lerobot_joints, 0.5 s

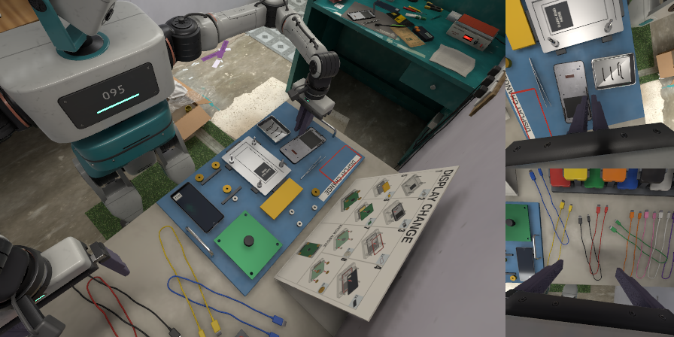R joints 110 46 -87 95 106 -106 51, 460 -241 1059, 0 0 -100, 0 -100 0, 128. L joints 88 89 -84 110 92 -94 -69, 362 462 909, -1 0 -100, -100 0 1, 10. Torso joints 323. Base. Camera 661 -81 1598, -35 39 -85, 65 76 8
{"right_j1.pos": 110.2, "right_j2.pos": 46.3, "right_j3.pos": -86.6, "right_j4.pos": 94.5, "right_j5.pos": 105.8, "right_j6.pos": -106.4, "right_j7.pos": 51.0, "right_grip.pos": 100, "left_j1.pos": 87.5, "left_j2.pos": 88.9, "left_j3.pos": -83.8, "left_j4.pos": 109.6, "left_j5.pos": 91.6, "left_j6.pos": -93.7, "left_j7.pos": -69.1, "left_grip.pos": 8, "t1.pos": 323.0, "forward.pos": 0.0, "left.pos": 0.0, "turn_left.pos": 0.0}

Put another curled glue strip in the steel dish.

{"right_j1.pos": 110.1, "right_j2.pos": 46.2, "right_j3.pos": -86.7, "right_j4.pos": 94.4, "right_j5.pos": 105.8, "right_j6.pos": -106.5, "right_j7.pos": 50.9, "right_grip.pos": 100, "left_j1.pos": 86.9, "left_j2.pos": 88.2, "left_j3.pos": -84.2, "left_j4.pos": 108.3, "left_j5.pos": 90.7, "left_j6.pos": -92.4, "left_j7.pos": -69.8, "left_grip.pos": 8, "t1.pos": 323.0, "forward.pos": 0.1, "left.pos": 0.0, "turn_left.pos": 0.0}
